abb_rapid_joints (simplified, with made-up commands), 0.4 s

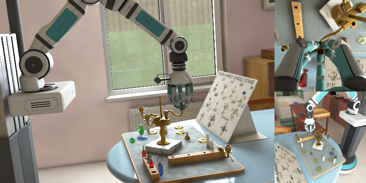R joints -4 37 95 0 49 -44, 631 43 223, 0 0 -100, 67 75 0, 17, tips 0 -17 146, 16 -5 146, 10 13 146, -9 13 146, -15 -5 146. Torso joints 707. Base. Camera 434 -1369 543, 1 99 -17, 100 -3 -9
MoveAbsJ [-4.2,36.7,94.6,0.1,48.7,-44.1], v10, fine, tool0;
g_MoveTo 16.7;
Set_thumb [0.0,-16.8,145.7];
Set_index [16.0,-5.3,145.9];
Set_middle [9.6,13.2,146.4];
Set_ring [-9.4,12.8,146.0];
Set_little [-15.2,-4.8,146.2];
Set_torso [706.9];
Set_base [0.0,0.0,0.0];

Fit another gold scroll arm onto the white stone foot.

MoveAbsJ [-4.1,38.1,94.5,0.2,47.5,-44.2], v40, fine, tool0;
g_MoveTo 1.8;
Set_thumb [0.0,-7.7,140.5];
Set_index [2.1,-0.4,137.9];
Set_middle [0.4,0.5,137.5];
Set_ring [-1.3,1.7,138.8];
Set_little [-0.4,-0.2,137.3];
Set_base [0.0,-0.2,0.0];
